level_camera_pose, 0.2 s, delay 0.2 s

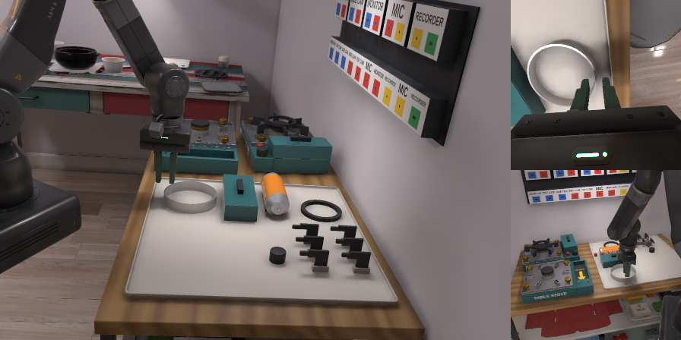R -166 471 1029, 0 100 0, -100 0 0, 20. Base. Camera 532, 4 39 92, 100 -10 0
R459618507500600500400500500020 B500500500

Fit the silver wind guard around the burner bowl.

R458627507
